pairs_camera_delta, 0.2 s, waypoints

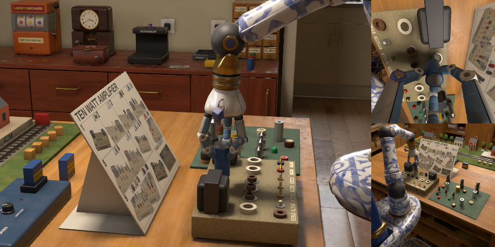R 84 63 1299, -2 95 32, -72 -23 65, 28, tips 0 -20 146, 20 12 146, -19 12 145. Base. Camera 594, 0 -96 -30

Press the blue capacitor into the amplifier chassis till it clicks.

position x=-6 y=+10 z=-2 rotation rx=-0.4 ry=-0.2 rz=+0.4 grip=-15 thumb thumb_x=+0 thumb_y=+25 thumb_z=-13 index index_x=-31 index_y=-19 index_z=-21 middle middle_x=+29 middle_y=-16 middle_z=-19 | base forward=+0 left=+0 turn_left=+0.0
